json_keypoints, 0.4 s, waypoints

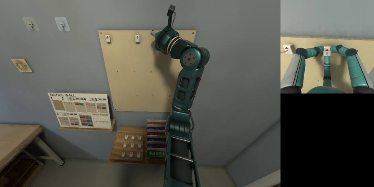R 176 609 709, 6 100 4, 88 -3 -48, 21, tips 0 -19 151, 16 9 151, -17 10 150. Base. Head 86 33. Camera 36 88 734, 6 84 -54, 100 -7 0
{"arm": {"points": [168.8, 489.8, 704.4, 157.8, 610.2, 718.4, 193.5, 608.8, 699.0], "thumb": [0.0, -18.7, 150.7], "index": [15.5, 9.0, 151.0], "middle": [-16.7, 9.6, 150.5]}, "base": [0.0, 0.0, 0.000], "head": [1.501, 0.576]}

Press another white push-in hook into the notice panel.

{"arm": {"points": [170.7, 491.6, 706.4, 161.2, 612.0, 719.7, 194.4, 610.7, 701.6], "thumb": [0.0, 9.9, 133.0], "index": [-18.4, -14.0, 122.2], "middle": [17.2, -10.3, 124.4]}, "base": [0.0, 0.0, -0.001]}
